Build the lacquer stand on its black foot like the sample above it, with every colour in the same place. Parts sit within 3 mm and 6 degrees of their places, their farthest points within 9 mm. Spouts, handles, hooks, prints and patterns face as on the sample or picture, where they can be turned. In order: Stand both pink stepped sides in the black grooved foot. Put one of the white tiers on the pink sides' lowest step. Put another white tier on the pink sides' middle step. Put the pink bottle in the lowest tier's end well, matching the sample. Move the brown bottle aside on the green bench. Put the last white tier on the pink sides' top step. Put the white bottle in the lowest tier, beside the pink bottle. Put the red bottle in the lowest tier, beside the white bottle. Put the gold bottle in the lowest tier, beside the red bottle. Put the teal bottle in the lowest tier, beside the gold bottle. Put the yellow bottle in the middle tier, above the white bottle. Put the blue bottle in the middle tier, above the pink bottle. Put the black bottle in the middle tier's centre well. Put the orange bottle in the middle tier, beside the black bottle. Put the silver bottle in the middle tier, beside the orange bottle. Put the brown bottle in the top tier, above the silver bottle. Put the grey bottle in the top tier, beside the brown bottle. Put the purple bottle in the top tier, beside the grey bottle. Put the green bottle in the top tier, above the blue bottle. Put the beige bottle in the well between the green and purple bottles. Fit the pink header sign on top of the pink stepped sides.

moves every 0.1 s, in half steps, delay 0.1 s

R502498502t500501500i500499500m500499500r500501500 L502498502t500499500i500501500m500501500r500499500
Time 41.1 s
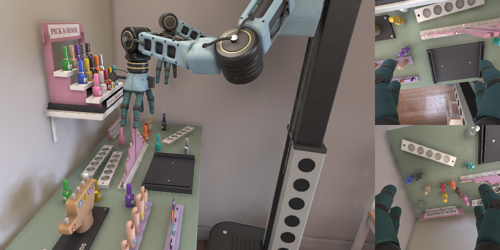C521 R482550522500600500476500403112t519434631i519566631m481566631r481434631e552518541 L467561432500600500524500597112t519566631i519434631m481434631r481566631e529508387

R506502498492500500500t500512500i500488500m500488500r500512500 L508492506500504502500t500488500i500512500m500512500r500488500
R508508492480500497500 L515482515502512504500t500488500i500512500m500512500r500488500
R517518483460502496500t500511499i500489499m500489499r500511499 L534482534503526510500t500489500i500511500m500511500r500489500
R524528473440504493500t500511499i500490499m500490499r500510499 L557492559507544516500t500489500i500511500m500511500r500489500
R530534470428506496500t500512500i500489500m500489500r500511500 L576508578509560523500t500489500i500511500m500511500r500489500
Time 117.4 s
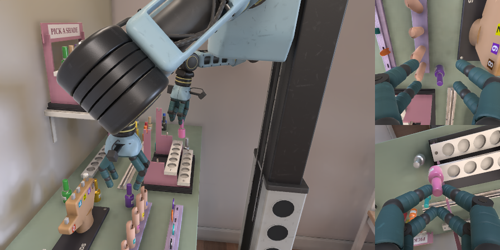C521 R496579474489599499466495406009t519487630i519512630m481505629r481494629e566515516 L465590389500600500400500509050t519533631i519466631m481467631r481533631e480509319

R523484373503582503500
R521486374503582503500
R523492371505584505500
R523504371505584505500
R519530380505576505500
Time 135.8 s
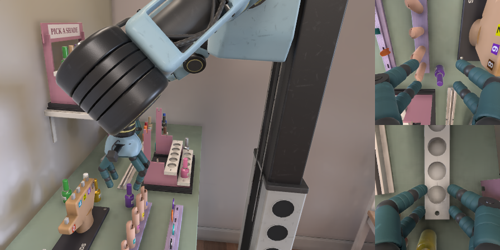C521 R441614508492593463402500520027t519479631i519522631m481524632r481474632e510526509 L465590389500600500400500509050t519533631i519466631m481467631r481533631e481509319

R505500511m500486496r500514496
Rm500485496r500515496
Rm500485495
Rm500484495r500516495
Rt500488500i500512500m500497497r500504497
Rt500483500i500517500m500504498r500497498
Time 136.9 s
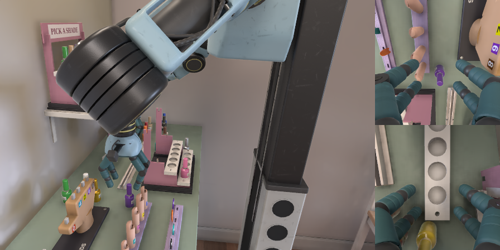C521 R441614511492593463402500521060t519462631i519538631m481534630r481466630e509526510 L465590389500600500400500509050t519533631i519466631m481467631r481533631e481509319

hold
R502488500
R502468500
R497458486507500496500
R489462464520500491500
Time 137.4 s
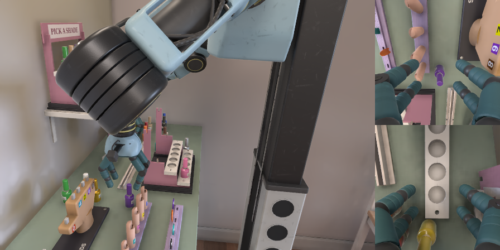C521 R441612511492593464402500521060t519462631i519538631m481538631r481462631e510526510 L465590389500600500400500509050t519533631i519466631m481467631r481533631e481509319

R484472440532500488500
R483484422541502490500
R488496425538502495500
R493512444529502499500
R498520466
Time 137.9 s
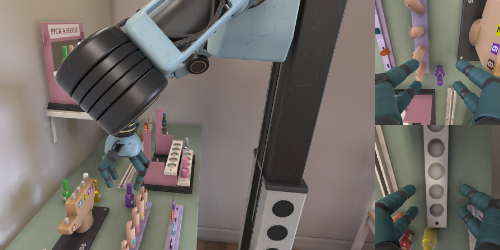C521 R438609498498599487402501522060t519462631i519538631m481538631r481462631e512528508 L465590389500600500400500509050t519533631i519466631m481467631r481533631e481509319

hold
R501508494502500501500
hold
hold
hold
R504516501t500506500i500494500m500494500r500506500
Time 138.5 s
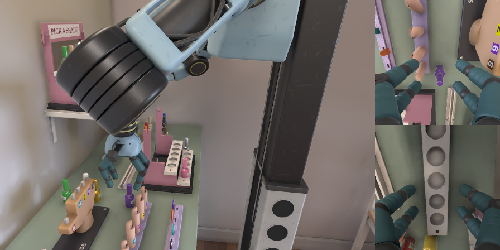C521 R438611496497599490402500522060t519462631i519538631m481538631r481462631e511529506 L465590389500600500400500509050t519533631i519466631m481467631r481533631e481509319

R505530503t500512500i500488500m500488500r500512500
R505532503t500512500i500488500m500488500r500512500
R502524501t500511500i500488500m500489500r500512500
Rt500506498i500491498m500491498r500509498
Rt500514495i500479493m500479493r500521493
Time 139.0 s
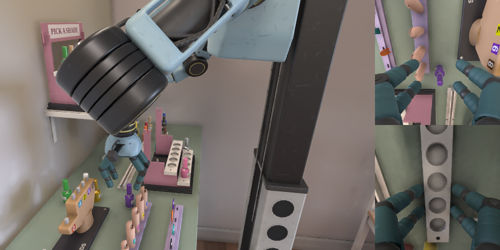C521 R438615497498599490402500522036t519474631i519526631m481527631r481474631e510529504 L465590389500600500400500509050t519533631i519466631m481467631r481533631e481509319

Rt500522492i500468486m500467486r500532486
Rt500523491i500466484m500465484r500534484
Rr500534484
R504502501502498500500t500516494i500474488m500467485r500533485
R510488498500492500500t500514495i500476490m500469487r500531487
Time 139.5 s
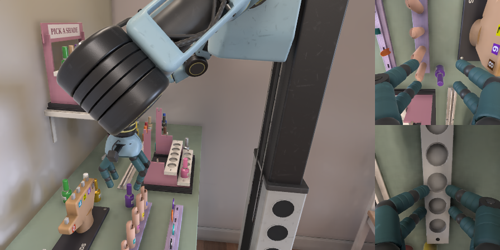C521 R438615497497599489402500522021t519482629i519519629m481524631r481476630e510529504 L465590389500600500400500509050t519533631i519466631m481467631r481533631e481509319

R517470494496484501500t500513495i500477490m500470487r500529487
R536440485491470504500i500478491m500472488r500528488
R555414483487456505500t500512496i500480491m500473489r500527489
R572398491493450506500t500511496i500480492r500526490e574468577
R582392507501454504500i500481492m500474490
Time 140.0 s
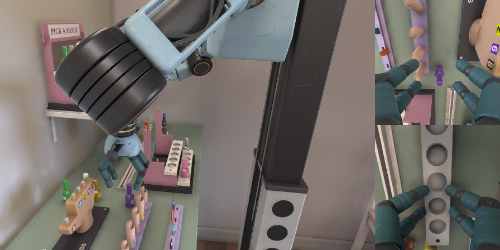C521 R442608495497599485400498509021t519481629i519519629m481524631r481476630e517528510 L465590389500600500400500509050t519533631i519466631m481467631r481533631e481509319

R589402536506480501500m500475490r500525490
R597414563505506497500
R604430584502528493500t500510497i500482493m500475491r500524491
R611444595500536490500
R616458589502526489500i500483493m500476491
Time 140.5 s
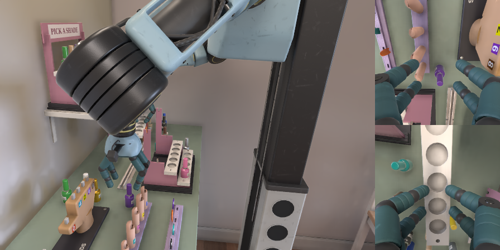C521 R462589505498599486400498501021t519481629i519518629m481524631r481475631e538513529 L465590389500600500400500509050t519533631i519466631m481467631r481533631e481509319

R618468572504510491500e581404544
R622474530508490490500t500509497i500484494m500477492r500523492e573416530
R623480483512480489500
R615488429511486493500t500508497i500485494m500478492r500522492
R599496392506500499500
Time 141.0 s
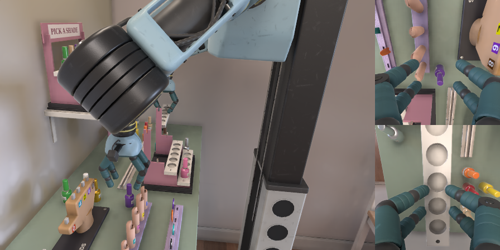C521 R484584515503599489400503504021t519481629i519518629m481525631r481475631e551499535 L465590389500600500400500509050t519533631i519466631m481467631r481533631e480509319

R581504365501516506500m500479493r500521493
R561508352498524511500
R545510343496526511500
R529510339496522511500
R513504339498510507500
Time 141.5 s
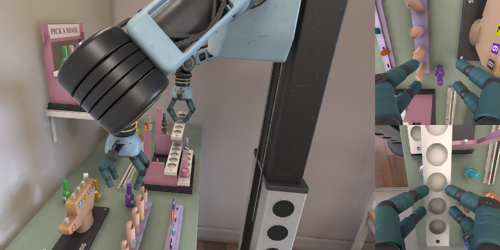C521 R500585490499600492401500512021t519481629i519518629m481525631r481475631e563503528 L465590389500600500400500509050t519533631i519466631m481467631r481533631e480510319

R491498342499498502500
R458492360498488499500
R430492387497482497500
R420496423495484497500
R429500453495490497500
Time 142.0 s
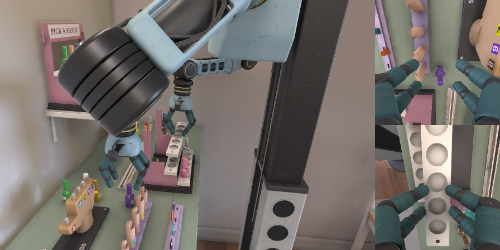C521 R496585461497600492401498512021t519481629i519518629m481525631r481475631e558524511 L465590389500600500400500509050t519533631i519466631m481467631r481533631e480510319

R454500478
R477500491
Rt500513496m500477492r500523492
Rt500515495i500485494m500474490r500525491
Ri500484493r500526490
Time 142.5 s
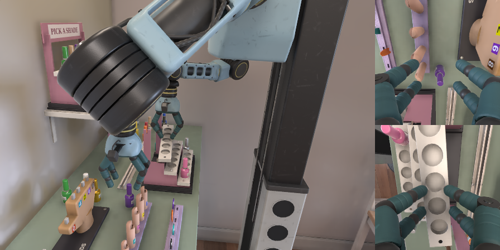C521 R487585454500600490400500506021t518479629i519516629m481525631r481475631e548531505 L465590389500600500400500509050t519533631i519466631m481467631r481533631e480510319

hold
R498500500499502502500
R500500502499498502500
R502500501500492502500
R504500501500490500500
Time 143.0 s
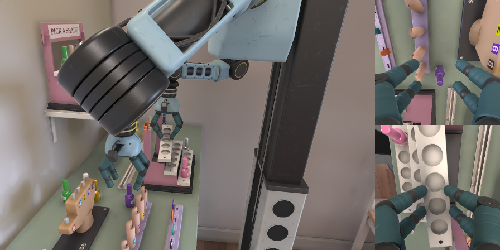C521 R487585454500599489400500504021t518479629i519517629m481525631r481476631e548531506 L465590389500600500400500509050t519533631i519466631m481467631r481533631e480510319

R504498501498490500500
R504498501496492501500t500513495i500484493r500524491
R504496501492496500500t500512496m500475491
R505496503488500501500t500511497i500484494m500476492r500523492
R503494503488502501500
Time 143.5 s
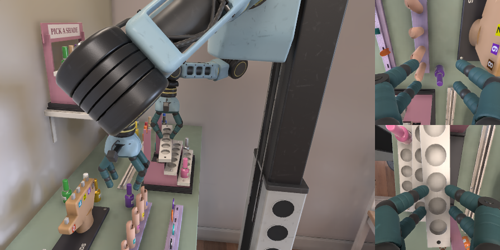C521 R487585454500599488400500498021t518481629i519518629m481525631r481476631e548530507 L465590389500600500400500509050t519533631i519466631m481467631r481533631e480510319

R501496504490502500500t500510496i500485494m500477492r500522492
R500498502492502500500t500509497i500486495m500479493r500520493
Rt500508497i500488495m500480493r500519494
Rt500507498m500481494r500518495
R502498500i500489496
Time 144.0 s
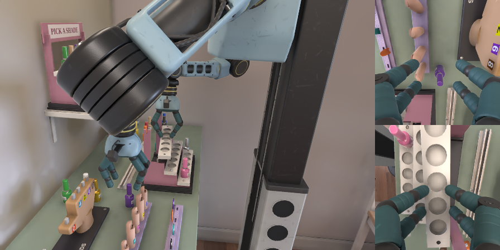C521 R487585455500598481400500500021t518481629i519518629m481525631r481475631e550529509 L465590389500600500400500509050t519533631i519466631m481467631r481533631e480510319

Rm499482494
hold
Rt500506498i499491497m499483495r499517495
R500500500500502500500
R498500500498504500500r499516495
R494500501498510500500i499491497r499516495
R494500501497512503500
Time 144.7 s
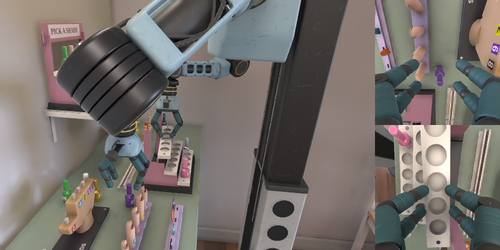C521 R487585455500598481400500500021t518481629i519518629m481525631r481475631e550529509 L465590389500600500400500509050t519533631i519466631m481467631r481533631e480510319

R492502500497514503500
R494502499499512502500
R496504501498508500500
R500504500
R502506500
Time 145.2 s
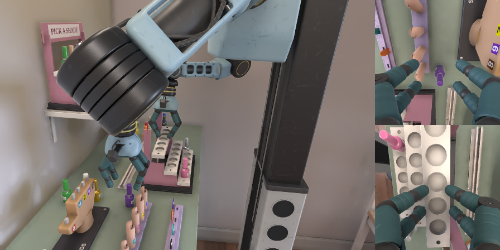C521 R485585455497598479400499508021t518481629i519518629m481525631r481475631e551529508 L465590389500600500400500509050t519533631i519466631m481467631r481533631e480510319

R502506500
R502506500
R502506500
R502508500
R502508500
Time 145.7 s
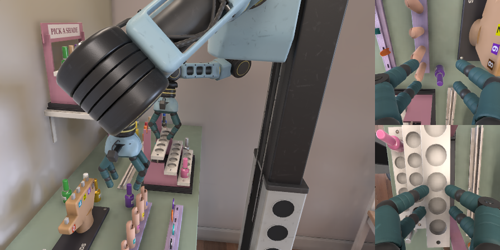C521 R485587455497598479400499509021t518481629i519518629m481525631r481475631e551529507 L465590389500600500400500509050t519533631i519466631m481467631r481533631e480510319

R502506500
hold
hold
Rm499484495r499516495
Ri499491496m499484495r499516495
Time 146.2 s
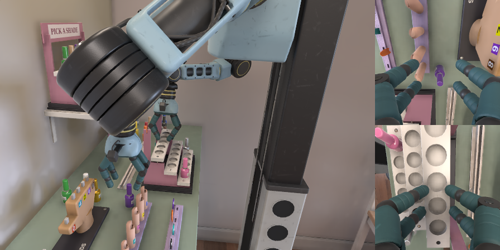C521 R485588455497598479400499509021t518481629i519518629m481525631r481475631e551529507 L465590389500600500400500509050t519533631i519466631m481467631r481533631e480510319

Ri499491496m499484495r499516495
R502502500i499491496m499484495r499516495
R502506500i499491497m499484495r499516495
R502510500498500499500i499490497m499483495r499517495
R502512500t501507497i499490497m499483495r499517495
R502510500i499490496m499483495r499517495
R502510500500500500500i499490496m499483495r499517495
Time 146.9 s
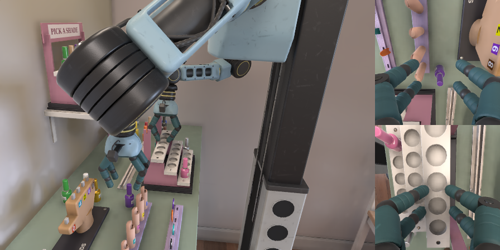C521 R485589455497598478400499509021t518481629i519518629m481525631r481475631e551529507 L465590389500600500400500509050t519533631i519466631m481467631r481533631e480510319

R502512500i499489496m499482495r499518495
R502518500t500508497i499487495m499480494r499519494
R504522501t500509497i499486495m499479493r499521493
R502520501t500510497i499485494m499478493r499522493
R502514501t499509497i500484494m500477492r500523492
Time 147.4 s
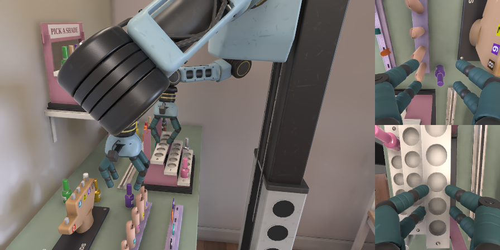C521 R485591455497597478400499509021t519481629i519518629m481525631r481475631e551529507 L465590389500600500400500509050t519533631i519466631m481467631r481533631e480509319

R502504500
R502500500m500476491r500523491
R502498500
hold
hold
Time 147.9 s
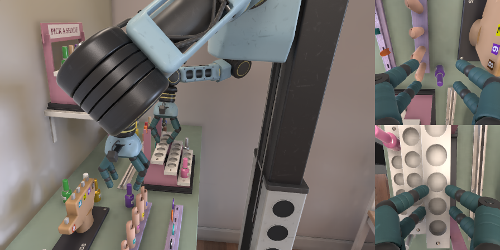C521 R485591455498598478400500509021t519481629i519518629m481524631r481475631e551529507 L465590389500600500400500509050t519533631i519466631m481467631r481533631e480510319

hold
R502500500t500508497i500488495m500482494r500518494
Rt500503500i500496499m500494499r500506499
Rt500499500i500501500m500501500r500499500
Rt500497500i500503500m500503500r500497500
Rt500494500i500506500m500505500r500495500
Rt500490501i500512501m500508500r500491500
Rt500490501i500511501m500505500r500495500
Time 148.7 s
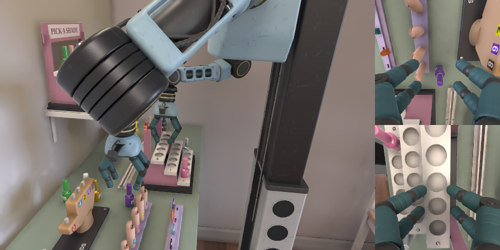C521 R485591455498598478400500509029t519477629i519522629m481529631r481471631e551529507 L465590389500600500400500509050t519533631i519466631m481467631r481533631e480510319

Rt500493501i500509501
Rt500496501i500505501
hold
R502498500
R502490500
R502482500
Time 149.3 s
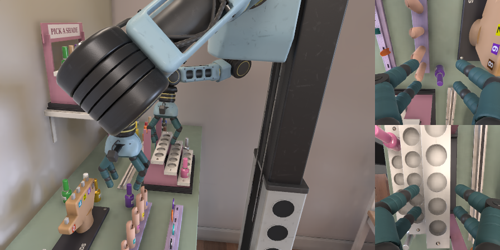C521 R485591455498598478400500509049t519467631i519532631m481533631r481467631e551529507 L465590389500600500400500509050t519533631i519466631m481467631r481533631e480510319

R502474500
R502472501
hold
hold
R502496500
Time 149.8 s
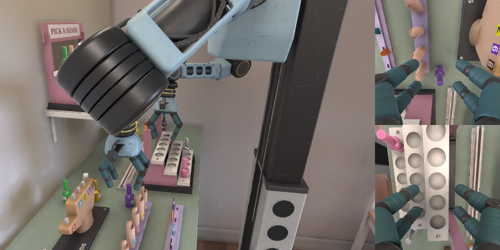C521 R485586455497598478400499509049t519467631i519533631m481533631r481467631e551529508 L465590389500600500400500509050t519533631i519466631m481467631r481533631e480510319

hold
hold
hold
R500474502t500510500i500490500m500490500r500510500 L502472500t500490500i500511500m500505500r500495500
R497446505498502500500t500506499i500490499m500491499r500509499 L500442500500498502500
R487410515489508498500t500503500i500497500m500497500r500503500 L497402503502494501500t500495500i500505500m500505500r500495500
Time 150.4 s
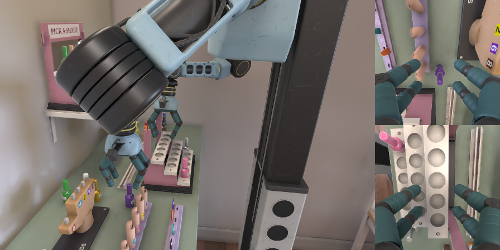C521 R485584455497598478400499509040t519472631i519528631m481528631r481471631e551529508 L465588389500600500400500509041t519528631i519471631m481469631r481531631e480509318

R476388528479514499500t500504500i500496500m500496500r500504500e497492513 L493380506502488501500t500497500i500504500m500505500r500494500
R459386545467520500500t500507499i500490498m500490498r500510498e503490512 L483394508506478501500m500506500r500494500
R447396562459528500500t500516495i500476491m500476492r500524492 L472430513508464500500t500497499i500505499m500504499r500496499
R440420582459534500500t500502500i500496500m500496500r500504500 L453484519515446503500t500492498i500512497m500511497r500490497
R437442599465542500500t500496502i500507503m500507503r500494503 L434526524523428503500t500499500i500501500m500502500r500499500
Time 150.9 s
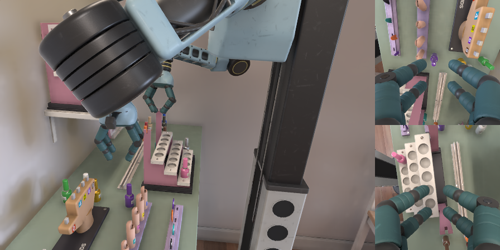C521 R477562464494591459403504524010t519484628i519510627m481511627r481489627e551527511 L460570391498600505400499490024t519521630i519480630m481478630r481522630e479503315

R447480615485546495500r500489504 L415542522532418505500t500502501i500497501
R460514623504546489500m500507502 L399540518541414507500m500497501r500503501
R475546619522544480500 L393530515548418511500
R488566612535540475500 L391526518551422515500
R496578604542536469500i500501500 L403536534542428521500
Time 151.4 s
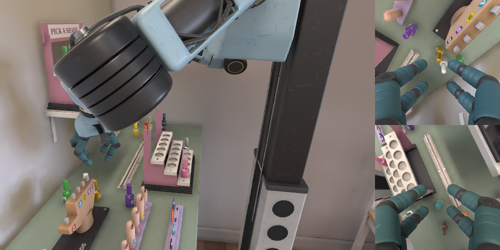C521 R469564485488591460413510549028t519478631i519522631m481522631r481478631e551526512 L443576396488596525418504443028t519522631i519478631m481478631r481522631e482507315

R501586597547532464500 L418552553528432524500
R502588594546530462500 L442570574512438524500
R502588592548530460500 L460582584499446521500
R498586593546530460500 L479578575494458516500
R491582593546530462500 L491564556493470512500
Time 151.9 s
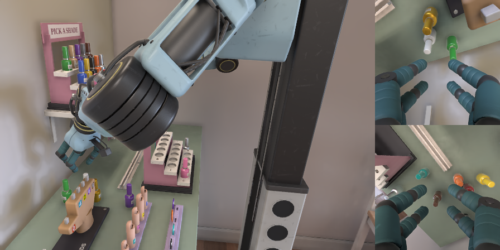C521 R468581504507599490429512570029t519478631i519523631m481522631r481478631e542526516 L428589407463589527449504414029t519522631i519478631m481478631r481523631e484518325

R481566591545528466500 L500540533
R473552583545526473500 L501520514
R472540562537520483500
R477534541527512492500
R487524522516506496500
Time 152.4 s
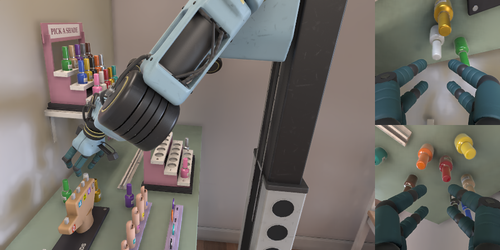C521 R464594521528595514445504584029t519478631i519523631m481522631r481478631e526527515 L427595413457588520457500410029t519522631i519478631m481478631r481523631e484524337

hold
hold
hold
hold
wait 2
R501500498 L501500498
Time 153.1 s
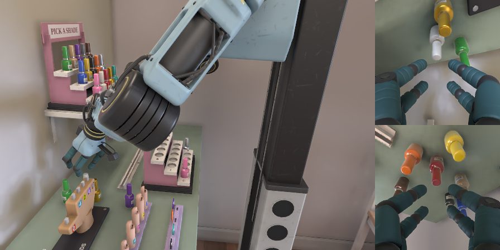C521 R463596524529594518447500585029t519478631i519523631m481522631r481478631e522527513 L427595413457588520457500410029t519522631i519478631m481478631r481523631e484524337

Re497494495 Le497492505
Re494484491 L501502498e498484509
R502500500e491474488 Le501474514
Re488466486 L502500500e504468518
Re488462486 Le505466519
Re488462486 Le505466519
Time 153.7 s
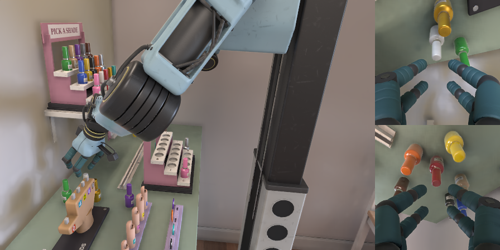C521 R463596524529594518447500585029t519478631i519523631m481522631r481478631e521524512 L427595413457588520457500410029t519522631i519478631m481478631r481523631e484521338

R501498498e489468488 L503498497e504470518
R501496498e491474490 Le503476514
R501496498
hold
hold
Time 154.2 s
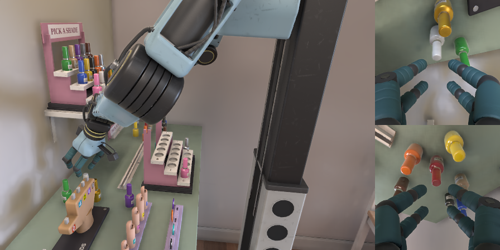C521 R463596524529594518447500585029t519478631i519523631m481522631r481478631e519518509 L427595413457588520457500410029t519522631i519478631m481478631r481523631e485515341

hold
L500514500t500495500i500506500m500504500r500496500
L500530502i500504500
L500532502t500493497i500512496m500511497r500489497
L502524501t500495500i500505500m500504500r500496500
Li500504501m500503501r500497501
